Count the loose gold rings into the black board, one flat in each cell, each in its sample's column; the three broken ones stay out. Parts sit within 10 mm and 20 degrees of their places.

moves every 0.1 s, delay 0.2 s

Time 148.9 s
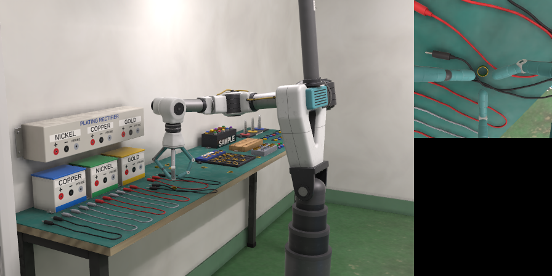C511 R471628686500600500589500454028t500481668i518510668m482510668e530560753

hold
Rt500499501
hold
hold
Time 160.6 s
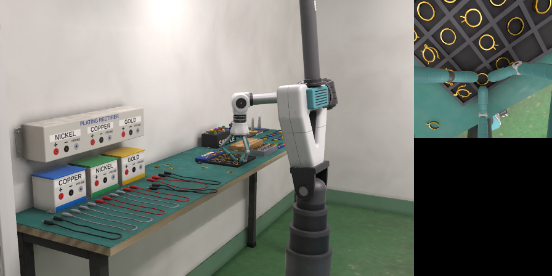C511 R538634781500600500600500491018t500484667i514508667m487508668e626554794

Rt500499501m499500500
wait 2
R501489499500499500500
R499480502500496500500
R488476518500485500500
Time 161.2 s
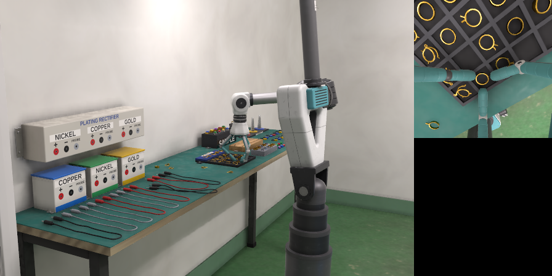C511 R538634781500600500600500491026t500481668i516510667m483510668e626554794

R476481536500473500500
R467488550500462500500
R464494556500454500500
R465496555500450501500
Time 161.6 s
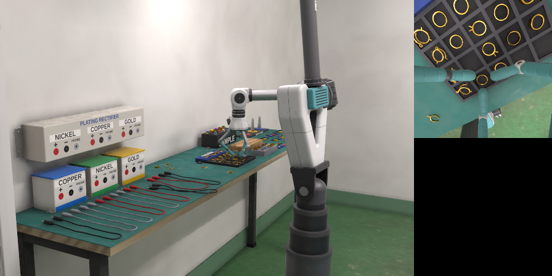C511 R536628785500600500600500503026t500481668i516510667m483510668e624552794

R467498553501448501500e465499502
R467498552501448501500
R468498552501448501500
R466498553501448501500
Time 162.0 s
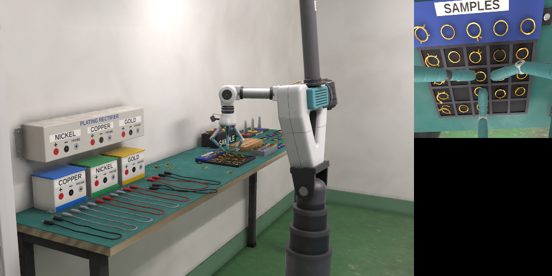C511 R524627803500600499585500552026t500481668i516510667m483510668e613553795

R466499554501450500500
R467499552502456501500
R471499546502464501500
R479503533502475501500
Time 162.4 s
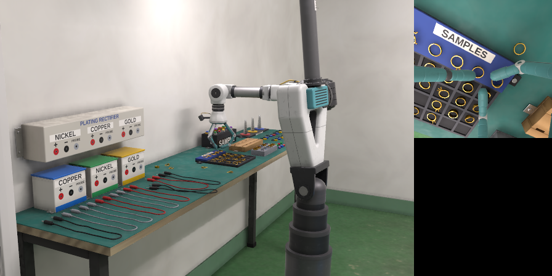C511 R513627820500600499544501590026t500481668i516510667m483510668e599553795

R487507520501484500500
R494507509
hold
hold
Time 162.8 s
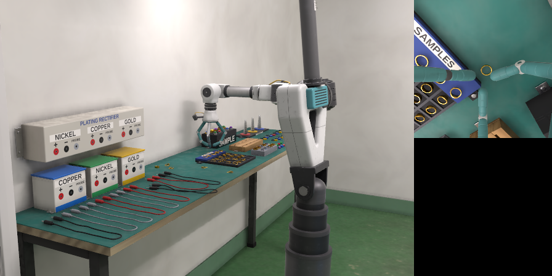C511 R505628833500600499512501599026t500481668i516510667m483510668e585552793

hold
hold
R501504498
R501510498
R500515499
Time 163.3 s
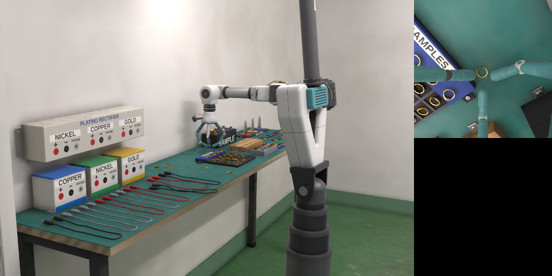C511 R504630834500600500509500600026t500481668i516510667m483510668e584553792

R500516499
R500513499
R500509498501500501500
R501506498
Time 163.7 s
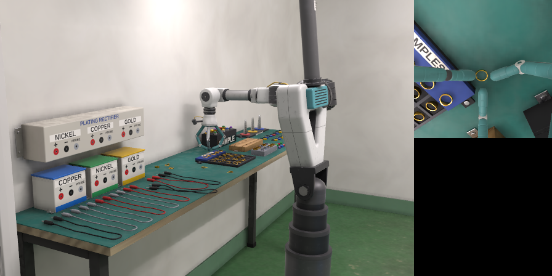C511 R504634834500600500509500600026t500481668i516510667m483510668e584555792

R501503498
R501501498
hold
Rt500503500i498499500m503499500
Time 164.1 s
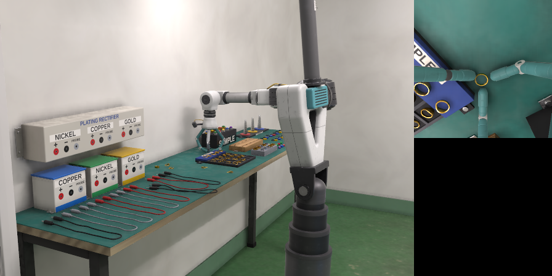C511 R504637834500600500509500600026t500481668i516510667m483510668e584556792

Rt500505500i496497500m504498500
Rt500505500m504498500
Rt500504500i496498500m504498500
Rt500502499i498499499m503498499
Rt500502498i497498498m503498498
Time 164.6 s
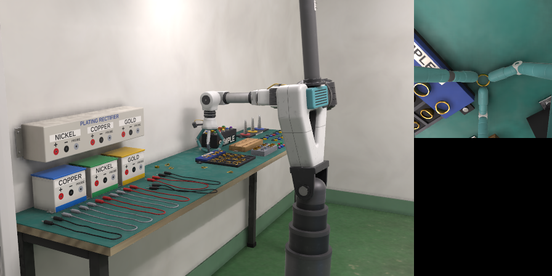C511 R504637834499600500509500600018t500486667i513508667m486508668e584556792

hold
hold
hold
R500492499
